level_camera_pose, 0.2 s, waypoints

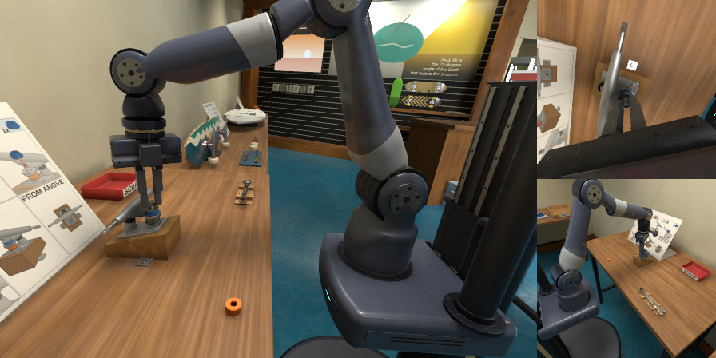R -211 215 459, 0 100 0, 84 0 55, 13. Base. Camera 323, 2 33 94, 100 -7 0
R447554365500600500584500555013 B500500500

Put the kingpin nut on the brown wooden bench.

R447554365500600500512500599000 B501500500
